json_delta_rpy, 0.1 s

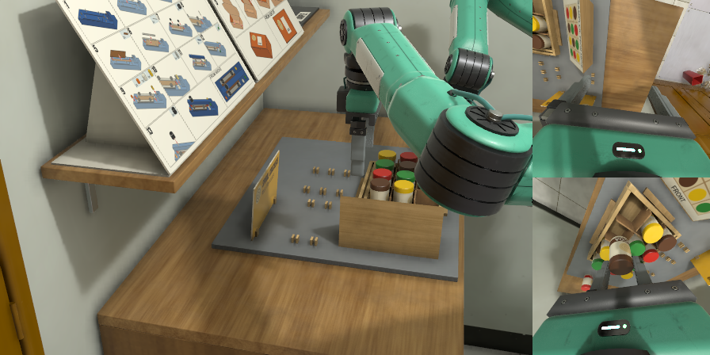R 429 -186 158, 25 -24 -94, 71 71 0, 42. L 542 154 280, 0 0 -100, 0 100 0, 110. Base. Camera 425 1141 723, 25 -86 -44, -96 -27 -2

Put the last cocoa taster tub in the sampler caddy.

{"right": {"position": {"x": -0.3, "y": 0.9, "z": -5.8}, "grip": 0.35}}
